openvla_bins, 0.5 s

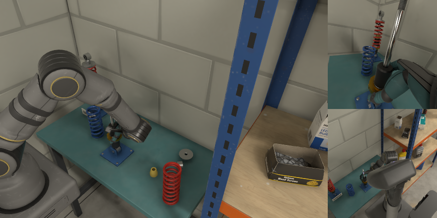R -193 98 960, -57 59 57, 2 -69 72, 56, tips 14 5 105, 18 69 105, 4 78 105. Base. Camera 785, 1 -79 -62

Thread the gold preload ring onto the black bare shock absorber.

165 132 128 110 113 143 175 128 128 128 128 128 128 128 125 128 128 128 128
